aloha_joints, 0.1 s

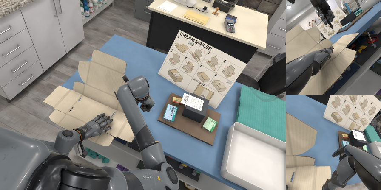R joints 26 41 -35 105 31 -95 82, 558 -217 969, -24 23 -94, 73 -60 -33, 60, tips 17 -5 124, 28 99 125, 6 44 75, -13 41 67. L joints 15 26 -77 94 -36 -54 85, 425 -58 833, 26 -9 -96, -91 30 -28, 25, tips 58 -103 74, 33 -142 97, 6 -147 108, -22 -143 99. Torso joints 787. Base. Camera 15 -315 1767, 62 10 -78, 31 -94 12
[0.265, 0.447, -1.340, 1.642, -0.623, -0.937, 1.487, 0.26, 0.058, -0.103, 0.074, 0.033, -0.142, 0.097, 0.006, -0.147, 0.108, -0.022, -0.143, 0.099, 0.446, 0.715, -0.619, 1.826, 0.540, -1.657, 1.436, 0.63, 0.017, -0.005, 0.124, 0.028, 0.099, 0.125, 0.006, 0.044, 0.075, -0.013, 0.041, 0.067, 0.787, 0.000, 0.000, 0.000]

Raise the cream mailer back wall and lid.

[0.252, 0.526, -1.310, 1.830, -0.468, -1.053, 1.368, 0.23, 0.058, -0.103, 0.074, 0.033, -0.142, 0.096, 0.006, -0.141, 0.113, -0.022, -0.144, 0.097, 0.419, 0.783, -0.647, 1.893, 0.560, -1.551, 1.282, 0.56, 0.017, -0.001, 0.123, 0.028, 0.094, 0.125, 0.006, 0.044, 0.075, -0.013, 0.041, 0.067, 0.787, 0.000, 0.000, 0.000]
